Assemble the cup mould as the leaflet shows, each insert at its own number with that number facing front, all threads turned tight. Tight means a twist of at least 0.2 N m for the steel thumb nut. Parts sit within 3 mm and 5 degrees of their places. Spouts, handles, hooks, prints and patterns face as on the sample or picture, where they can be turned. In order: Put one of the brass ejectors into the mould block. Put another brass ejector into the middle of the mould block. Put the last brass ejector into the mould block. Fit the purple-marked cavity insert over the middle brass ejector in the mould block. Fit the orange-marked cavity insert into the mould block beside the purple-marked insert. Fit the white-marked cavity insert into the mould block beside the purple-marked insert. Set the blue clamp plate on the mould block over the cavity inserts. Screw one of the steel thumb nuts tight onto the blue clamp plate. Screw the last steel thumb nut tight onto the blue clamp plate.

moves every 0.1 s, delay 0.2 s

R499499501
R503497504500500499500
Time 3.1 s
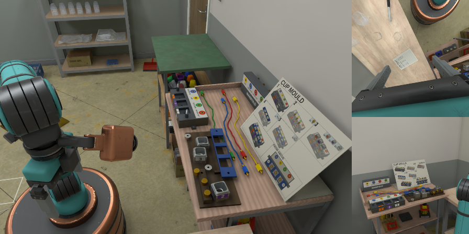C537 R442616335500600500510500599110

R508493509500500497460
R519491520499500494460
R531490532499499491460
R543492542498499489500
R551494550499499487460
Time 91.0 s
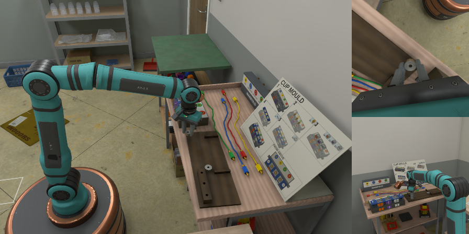C537 R516690470500600500413500550029

R498462520500462500500
R498480525500457500500
R498491527500455501500
R499496528500454500500
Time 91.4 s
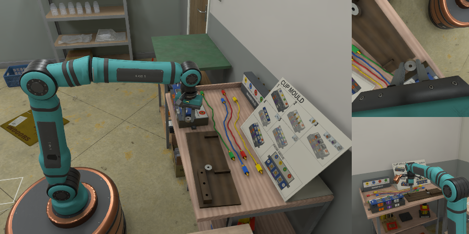C537 R516672473500600500403500524029

R499497528500454500500
R498498528500454500500
R498498528500454500500
R498499528500454500500
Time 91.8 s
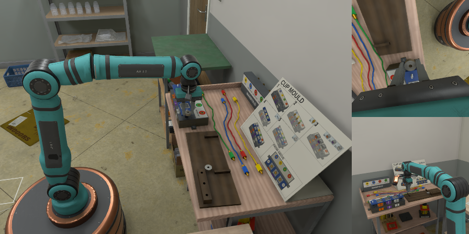C537 R516670481500600500403500478029

R498499528501454501500
R499501527501456501500
R499503525500459501500
R499508519500467500500
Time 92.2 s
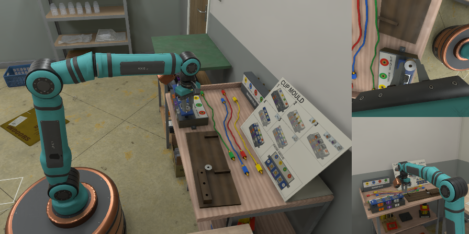C537 R516670490500600500424500435029

R498511513500477500500
R498509507500487500500
hold
R499501501500497500500
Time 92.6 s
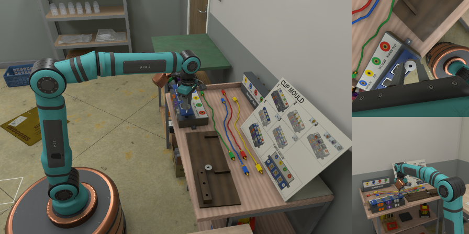C537 R516672496500600500453500412029

hold
R499499499
hold
hold
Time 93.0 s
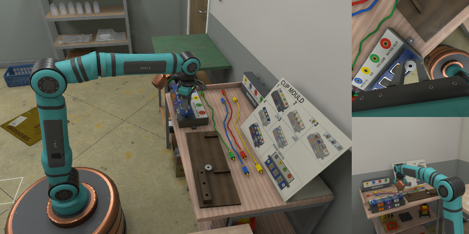C537 R516674497499600500458500409029

R499500498
R499502498
R500504498
R499505499
R499505499
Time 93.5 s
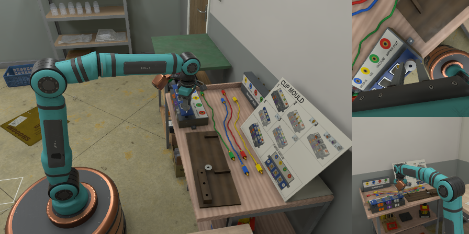C537 R516675497500600500458500409029

R499505499
R499504499
R499504499
hold
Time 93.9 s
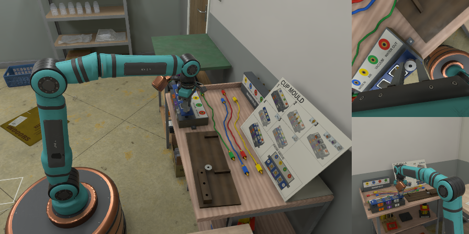C537 R516677497499600500458500409029

hold
hold
R499500499500523499500
R499500499500545500500
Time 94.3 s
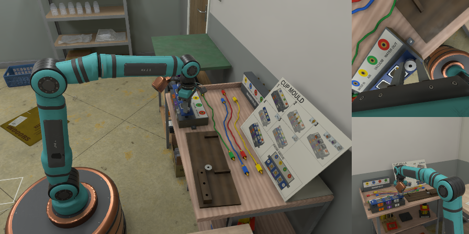C537 R516678497500600500458500409029

R499500499500566500500
R499500499500575500500
R499500499500579500500
R499500499500580500500
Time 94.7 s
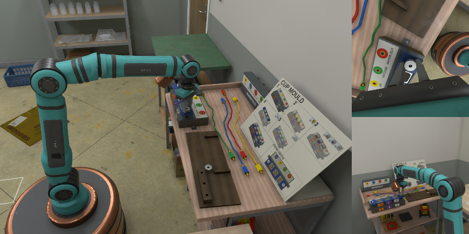C537 R516678497500600500425500434029

R499500499500580500500
R499500499500580500500
R499500499500580500500
R499500499500580500500
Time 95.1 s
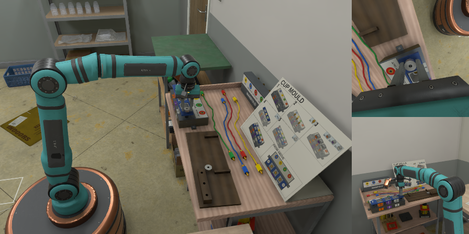C537 R516678497500600500400500509029

R499500499500580500500
R499500499500580500500
R499500499500580500500
R499500499500581500500
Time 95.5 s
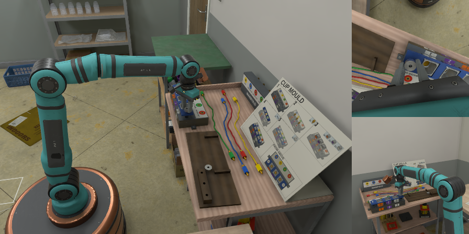C537 R516678497500600501439500579029

R499500499500581501500
R499500499500581501500
R499500499500580501500
R499500499500580501500
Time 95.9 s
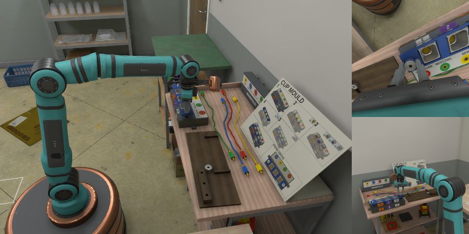C537 R516678497500600500516500599029

R499500499500580501500
R499500499500580501500
R499500499500580500500
R499500499500580500500
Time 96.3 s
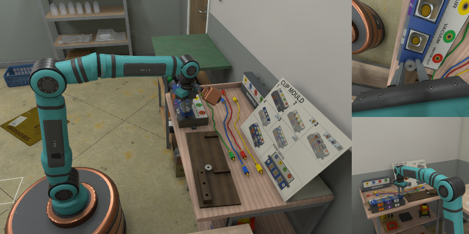C537 R516678497500600500583500556029

R499500499500580500500
R499500499500580500500
R499500499501581500500
R499500499501577500500
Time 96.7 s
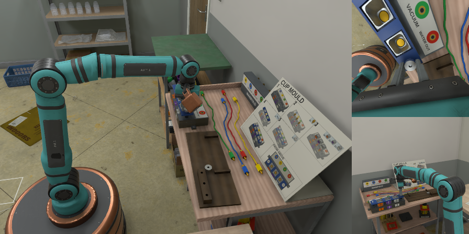C537 R516678497500600500597500477029

R499500499501558500500
hold
R499500499500516500500
hold
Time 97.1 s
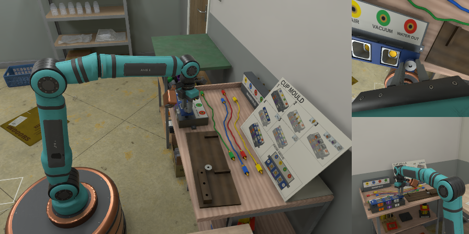C537 R516678497500600500557500418029

hold
hold
hold
R499498499
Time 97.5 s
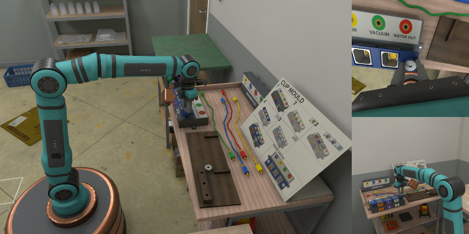C537 R516678497500600500550500413029

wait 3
R499499499500498500510
R499500499500493500509
R499500499501475500500
R499500499501455500500
R499499499501438500500
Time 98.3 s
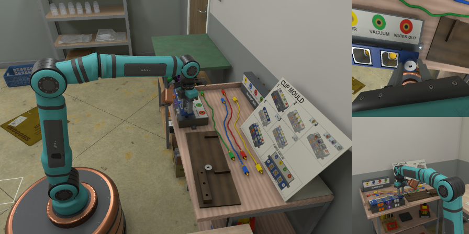C537 R516678497500600500553500415038

R499499499500430500500
R499499500500426499500
R499499500500425499500
R499498500500425499500
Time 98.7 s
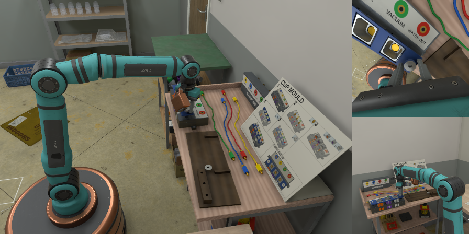C537 R516678497499600500591501459038

R499498499500425499500
R499498499500425499500
R499499499500424499500
R498498499500424500500
